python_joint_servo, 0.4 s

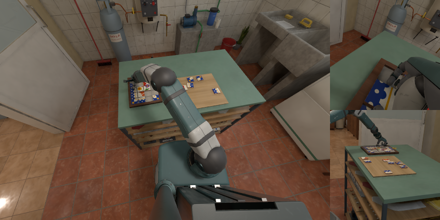R joints -34 59 72 8 30, 660 435 17, -6 32 -95, 98 18 0, 29, tips 17 17 107, 16 78 109, 6 45 62. Torso joints 608. Base. Camera 7 172 723, 50 -1 -87, -2 -100 0
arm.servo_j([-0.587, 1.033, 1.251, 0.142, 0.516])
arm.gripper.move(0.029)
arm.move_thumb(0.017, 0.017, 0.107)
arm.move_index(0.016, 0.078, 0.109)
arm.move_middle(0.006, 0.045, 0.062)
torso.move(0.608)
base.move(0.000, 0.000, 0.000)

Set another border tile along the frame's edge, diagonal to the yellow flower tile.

arm.servo_j([-0.586, 1.034, 1.247, 0.143, 0.515])
arm.gripper.move(0.035)
arm.move_thumb(0.016, 0.013, 0.111)
arm.move_index(0.016, 0.081, 0.113)
arm.move_middle(0.006, 0.044, 0.063)
